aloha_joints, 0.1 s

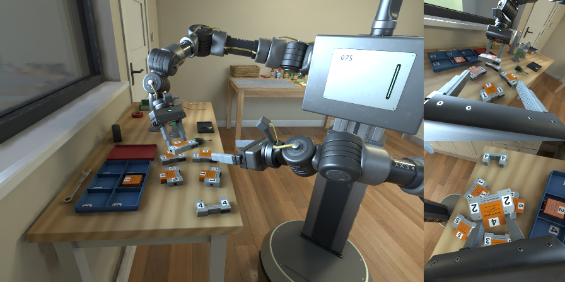R joints 108 60 -125 82 -51 39 -137, 551 -424 97, 9 54 -84, 98 -19 -2, 45. L joints 60 2 -63 77 -40 4 -128, 539 -217 138, 1 -96 -26, -100 -1 0, 102. Torso joints 720. Camera 1023 124 445, -69 -58 -43, -65 76 3
[1.044, 0.043, -1.098, 1.348, -0.700, 0.073, -2.237, 0.93, 1.890, 1.040, -2.179, 1.435, -0.891, 0.679, -2.399, 0.41, 0.720]

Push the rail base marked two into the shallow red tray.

[1.049, 0.060, -1.091, 1.367, -0.711, 0.081, -2.224, 0.93, 1.884, 1.061, -2.201, 1.321, -0.914, 0.662, -2.390, 0.31, 0.719]
